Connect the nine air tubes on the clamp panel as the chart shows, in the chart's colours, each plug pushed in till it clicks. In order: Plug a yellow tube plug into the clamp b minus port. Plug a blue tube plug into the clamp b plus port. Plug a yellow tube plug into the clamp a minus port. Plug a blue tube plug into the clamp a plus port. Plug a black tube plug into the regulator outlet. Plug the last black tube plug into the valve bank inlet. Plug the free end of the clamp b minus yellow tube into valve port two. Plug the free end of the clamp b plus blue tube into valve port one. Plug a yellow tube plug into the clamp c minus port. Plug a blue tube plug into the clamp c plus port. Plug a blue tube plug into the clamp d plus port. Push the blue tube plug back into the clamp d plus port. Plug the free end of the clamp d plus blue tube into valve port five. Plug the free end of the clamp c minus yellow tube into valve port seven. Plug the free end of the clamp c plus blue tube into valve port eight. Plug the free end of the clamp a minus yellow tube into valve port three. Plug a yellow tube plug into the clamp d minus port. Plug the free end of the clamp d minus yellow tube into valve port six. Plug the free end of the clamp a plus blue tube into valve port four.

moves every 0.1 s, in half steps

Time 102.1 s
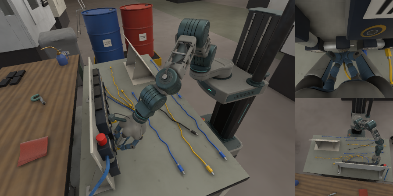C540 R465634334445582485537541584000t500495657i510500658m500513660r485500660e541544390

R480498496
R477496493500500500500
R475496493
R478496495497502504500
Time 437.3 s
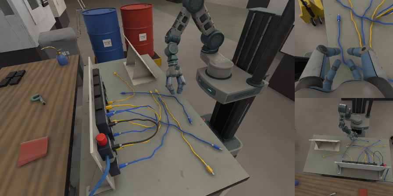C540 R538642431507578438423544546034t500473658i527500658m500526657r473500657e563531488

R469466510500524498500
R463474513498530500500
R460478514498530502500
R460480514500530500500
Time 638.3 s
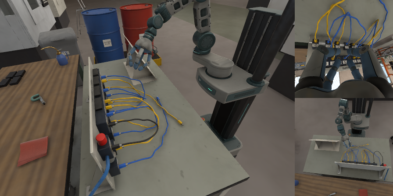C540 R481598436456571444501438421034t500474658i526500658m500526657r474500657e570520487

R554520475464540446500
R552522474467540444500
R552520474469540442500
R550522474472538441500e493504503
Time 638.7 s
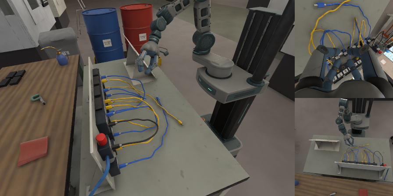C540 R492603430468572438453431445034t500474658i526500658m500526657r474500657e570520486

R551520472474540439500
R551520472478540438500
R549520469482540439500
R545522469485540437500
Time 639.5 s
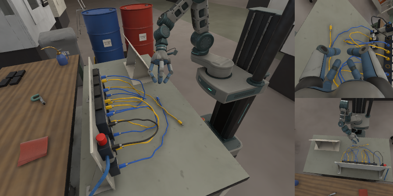C540 R513613417493573432400497506034t500474658i526500658m500526657r474500657e564520482

R543558462499542436500
R543560460503540439500
R546564457505530446500
R546566455507518457500
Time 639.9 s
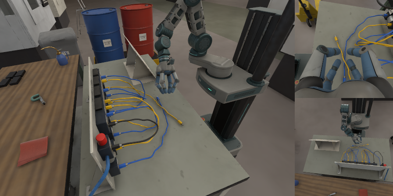C540 R523626408508574433414538532034t500474658i526500658m500526657r474500657e552523475

R539558459505504475500e447526458
R529544469504492491500e464524468
R518524483
R508510491500494500500
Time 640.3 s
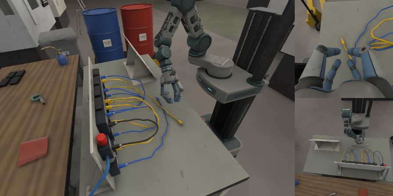C540 R530635402517574435418547533034t500474658i526500658m500526657r474500657e544528467

R503504496
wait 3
R500500500
hold
hold
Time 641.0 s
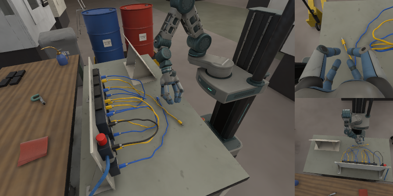C540 R530636401518574435418548532034t500474658i526500658m500526657r474500657e543528467

R507508477502488500500
R512516453504478503500
R514522435504470503500
R514522433504468501500
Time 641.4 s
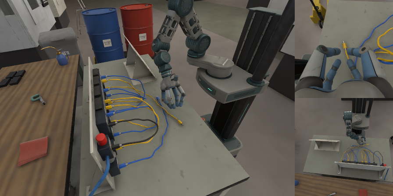C540 R532639393526576440414546521034t500474658i526500658m500526657r474500657e539531459

R514524433504468501500
R515528438504470503500
R513536456504480503500
R509542475
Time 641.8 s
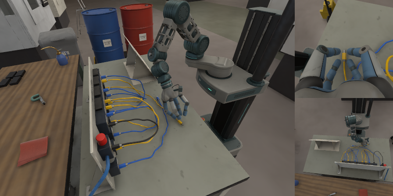C540 R536645381536578449411545504034t500474658i526500658m500526657r474500657e533536445

R504538489500498500500
R503526496
R502512500
hold
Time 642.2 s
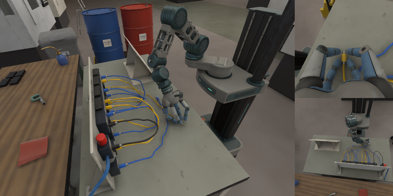C540 R536651380537578449411545504034t500474658i526500658m500526657r474500657e530540441

R500500500
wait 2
R500500500t500505500i495500500m500495500r505500500
hold
R500502500t500505500i495500500m500495500r505500500
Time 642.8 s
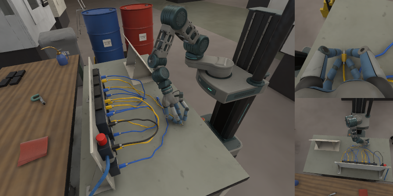C540 R536651380537578449411545504025t500478658i522500658m500522657r478500657e530540441

Rt500505500i495500500m500495500r505500500
Rt500505500i495500500m500495500r505500500
Rt500506500i495500500m500495500r505500500
Rt500506500i495500500m500495500r506500500
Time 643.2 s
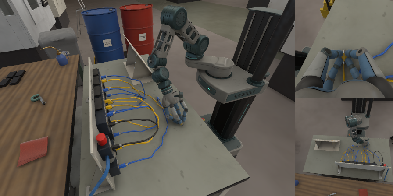C540 R536651380537578449411545504015t500484658i517500658m500519658r481500658e530540441

Rt500506500i495500500m500494500r506500500
Rt500506500i495500500m500493499r507500499
Rt500506500i494500500m500491499r509500499
Rt500506500i494500500m500490498r510500498
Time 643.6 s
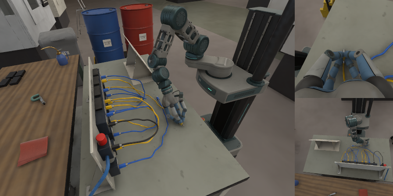C540 R536651380537578449411545504008t500490659i512500659m500517660r483500660e530540441

Ri493500499m500489497r511500497
Rt500504498i495500498m500491496r510500496
R500504498t500508496i489500495m500485493r515500493
Rt500510494i485500492m500481491r519500491
R500506498t500512493i483500490m500479489r522500489
Rt500511494i483500491
Rr521500489
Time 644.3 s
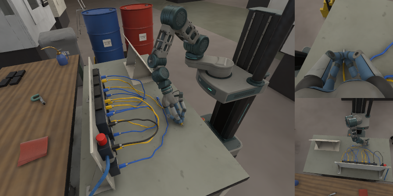C540 R536651380537578449411545504004t500492658i511500659m500516660r485500661e530540441

hold
hold
R500506498
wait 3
R500504498
hold
R500502498
R500500498
R500496498
R500494498
R502494500
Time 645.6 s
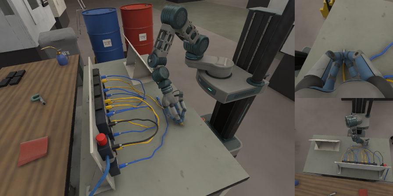C540 R536650380537578449411545504004t500492658i511500659m500516660r485500661e530540441

hold
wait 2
Rt500517490i474500484m500470483r530500482
R500498500t500525483i463500472m500459471r541500470
Rt500527480i460500467m500455466r545500465
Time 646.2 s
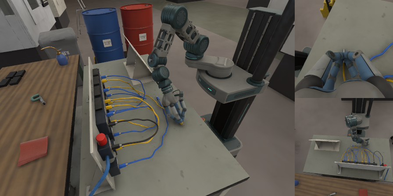C540 R536650380537578449411545504002t500493658i510500659m500515660r486500660e530539442

R500496500i460500467m500456465
Rt500527481
R500496500
R500494500
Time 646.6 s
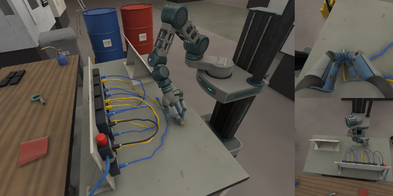C540 R536649380537578449411545504001t500494657i510500659m500514660r486500660e531539442

R500490500
hold
hold
hold
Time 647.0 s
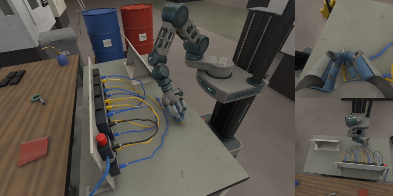C540 R536648380537578449411545504001t500494657i510500659m500514660r486500660e531538442

R500474502500502500500
R501446506500506500500
R501430523500516502500
R502426539500526500500
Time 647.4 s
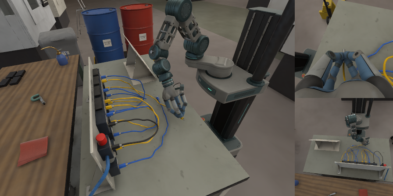C540 R536639382533578447411544509001t500494657i510500659m500514660r486500660e537532448

R500426551500534500500
R501428553500536500500
R501428553500536500500
R499430555500536498500m500456466e598474588
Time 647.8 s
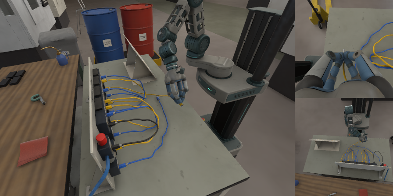C540 R536624393518578440416544531001t500494657i510500659m500514660r486500660e555521465

R495434554500538498500e596484586
R493438554500538500500e593488573
R484446548500536500500e581490560
R476454546500536500500
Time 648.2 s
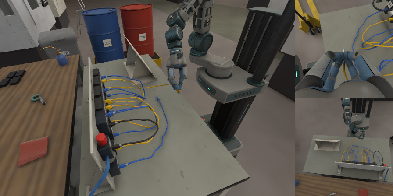C540 R534611403501578437428544553001t500494657i510500659m500514660r486500660e575518481

R469460549500538500500
R464466546500538500500
R460470545500536498500
R460470547500536500500
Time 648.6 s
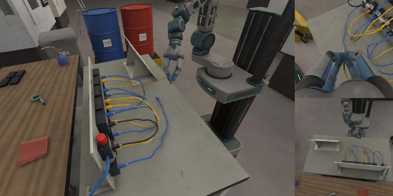C540 R526603413485578439445545570001t500494657i510500659m500514660r486500660e586518487

R460470547500538500500
R460470545500538500500
R458470544500538500500
R458470542502538500500
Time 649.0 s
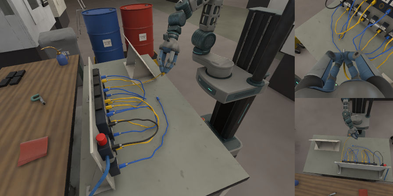C540 R517597423469578445466545583001t500494657i510500659m500514660r486500660e594518491

R457470538502538500500
R451472531502538500500
R435476509502538500500
R417480485502536498500
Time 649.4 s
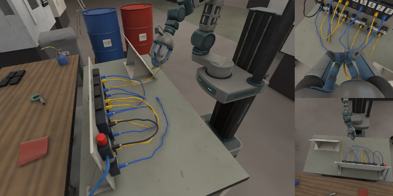C540 R506591430455578456490544589001t500494657i510500659m500514660r486500660e595519491

R407490468502532498500
R400500461502528498500
R398508460502526500500
R398514460502524500500
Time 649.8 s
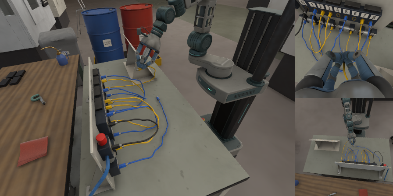C540 R485590423449580467510543590001t500494657i510500659m500514660r486500660e577518481

R398518460502522500500
R398522462502520500500
R398524462502518500500
R400522463500516500500
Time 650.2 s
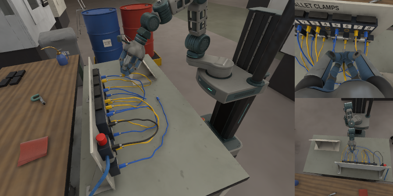C540 R464594416446581476524542588001t500494657i510500659m500514660r486500660e558520466

R409524467500514500500
R424526472502512500500e433532451
R451530481502508502500
R477528491
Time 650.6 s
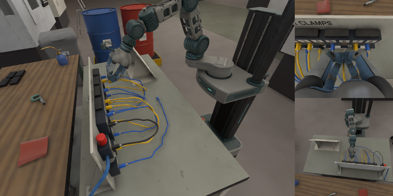C540 R448600410445581482532541585001t500494657i510500659m500514660r486500660e544526456

R493520496500500502500
R496514497
R498508500
hold
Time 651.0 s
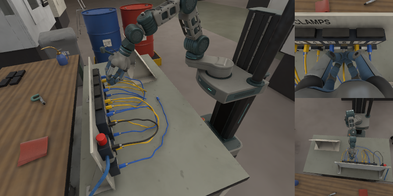C540 R447603410444581481532542585001t500494657i510500659m500514660r486500660e543527455

R500502500
R500502500
hold
hold
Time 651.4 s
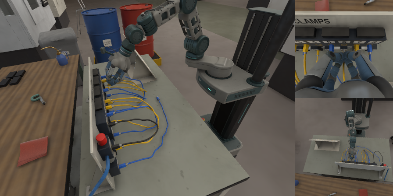C540 R447603410444581481532542585001t500494657i510500659m500514660r486500660e543527455

hold
R490498498
R478496495500498500500
R477498493
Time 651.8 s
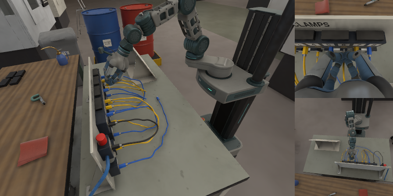C540 R444603409444581481531542585001t500494657i510500659m500514660r486500660e541528454

R481498492
R485498495
R485498495
R489498496500500500500
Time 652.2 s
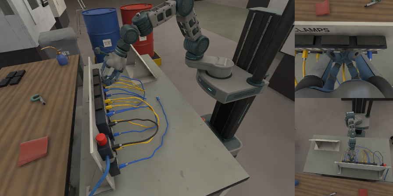C540 R441603408445581481531541586001t500494657i510500659m500514660r486500660e538529453

R492500498
R494500499
hold
hold
R489500496
